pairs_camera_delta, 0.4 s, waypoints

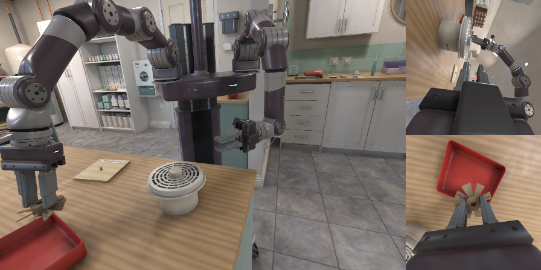R -347 138 433, -1 98 17, -100 -2 5, 32. L 52 27 612, -87 26 -42, -9 -92 -38, 21. Base. Camera 374, -7 -93 -36

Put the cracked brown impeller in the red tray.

R: position x=-7 y=+13 z=-33 rotation rx=-1.1 ry=-0.9 rz=-0.1 grip=-32 | L: position x=+0 y=+0 z=+0 rotation rx=+0.0 ry=+0.0 rz=+0.1 | base forward=+0 left=+0 turn_left=+0.0
